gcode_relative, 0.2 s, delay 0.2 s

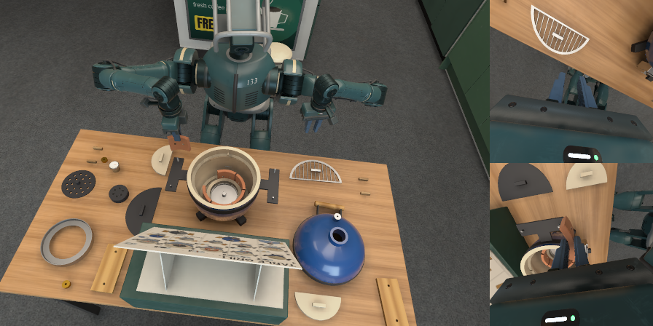R 392 -170 1044, 0 4 -100, -100 -7 0, 12. L 257 303 1001, 1 0 -100, 25 -97 1, 24. Base. Camera 1034 78 1879, -56 -1 -83, -10 99 5

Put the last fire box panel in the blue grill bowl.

T1 G91 G1 X13.5 Y26.7 Z3.3 A0.1 B0.5 C14.9 S0.2
